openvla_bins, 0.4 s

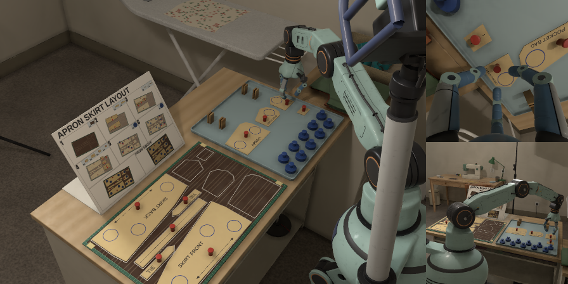R 304 -200 1806, 0 75 66, -99 -7 9, 47, tips 0 -32 147, 28 16 146, -27 16 146. Base. Camera 1126, 0 -74 -67

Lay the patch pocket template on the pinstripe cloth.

128 144 143 130 127 129 55 128 134 128 124 125 128 133 125 128 128 128 128
